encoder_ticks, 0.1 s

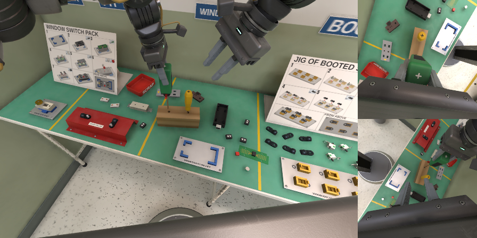R joints 132 40 -102 124 -55 24 -107, 453 -133 368, 17 44 -88, 88 33 33, 35. L joints 113 1 -105 73 -71 31 66, 571 -14 262, -3 -22 -98, -98 17 -1, 42. Torso joints 720. Base. Head -6 53. Camera 124 -9 607, 60 -7 -80, -11 -99 0
3545,2502,887,3458,1418,2327,832,35,3328,2064,857,2873,1244,2401,2796,42,720,0,0,2048,1975,2651

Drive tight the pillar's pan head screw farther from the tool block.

3546,2500,888,3458,1418,2327,835,35,3388,2109,834,2899,1243,2454,2802,30,719,0,0,2048,1975,2651
